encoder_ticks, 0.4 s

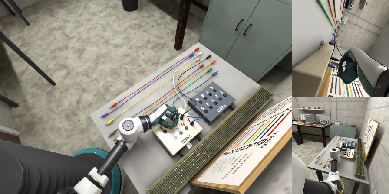R joints 10 16 70 -75 -35 21, 537 -475 80, 20 -94 -26, 98 17 13, 0, tips 16 39 106, 19 52 108, 7 45 62, -10 43 55, -22 42 50. Torso joints 428. Base. Camera 292 -471 694, 40 25 -88, 45 -89 -5
2159,2231,2844,1200,1647,2289,0,16,39,106,19,52,108,7,45,62,-10,43,55,-22,42,50,428,0,0,2048

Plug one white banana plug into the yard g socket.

2158,2232,2824,1174,1652,2323,0,19,51,99,21,41,100,7,45,62,-10,43,56,-22,42,50,428,0,0,2048
